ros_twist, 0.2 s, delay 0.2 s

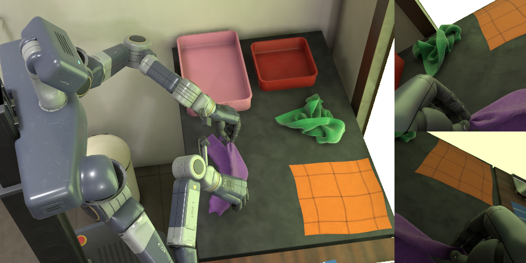R 431 -173 60, 7 14 -99, 90 -44 0, 0, tips 17 43 122, 21 58 126, 4 54 125, -12 49 121, -28 51 109. L 498 32 61, -1 -16 -99, -100 6 0, 0, tips 16 -43 123, 21 -55 126, 4 -54 126, -12 -48 121, -28 -50 109. Base. Camera 109 -959 1429, 17 60 -78, 94 -33 -5

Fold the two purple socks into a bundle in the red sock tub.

right_twist: {linear: {x: -0.071, y: 0.022, z: -0.065}, angular: {x: 0.00, y: 0.00, z: 0.00}}
right_gripper: {position: 0.000}
right_thumb: {thumb_x: 0.000, thumb_y: 0.000, thumb_z: 0.000}
right_index: {index_x: 0.000, index_y: 0.000, index_z: 0.000}
right_middle: {middle_x: 0.000, middle_y: 0.000, middle_z: 0.000}
right_ring: {ring_x: 0.000, ring_y: 0.000, ring_z: 0.000}
right_little: {little_x: 0.000, little_y: 0.000, little_z: 0.000}
left_twist: {linear: {x: -0.072, y: 0.020, z: -0.069}, angular: {x: 0.00, y: 0.00, z: 0.00}}
left_gripper: {position: 0.000}
left_thumb: {thumb_x: -0.010, thumb_y: 0.054, thumb_z: 0.032}
left_index: {index_x: 0.001, index_y: -0.032, index_z: 0.016}
left_middle: {middle_x: 0.002, middle_y: -0.015, middle_z: 0.010}
left_ring: {ring_x: 0.000, ring_y: 0.007, ring_z: 0.000}
left_little: {little_x: 0.000, little_y: 0.000, little_z: 0.000}
cmd_vel: {linear: {x: 0.000, y: 0.000}, angular: {z: 0.00}}
